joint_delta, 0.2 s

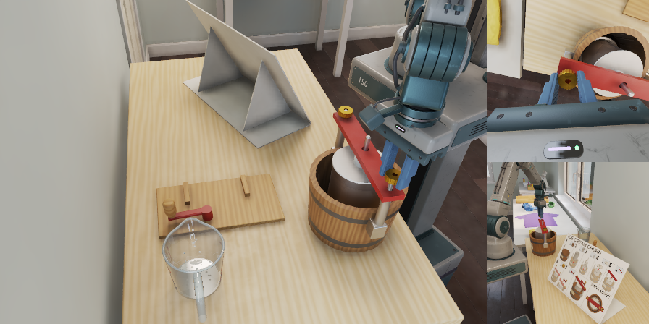R joints -34 29 6 101 -4 50 40, 458 317 242, 1 0 -100, 3 -100 0, 28. Torso joints 595. Base. Camera 927 646 724, -36 -66 -66, -88 48 0

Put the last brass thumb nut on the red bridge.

R500506500505499490500472 B500500500
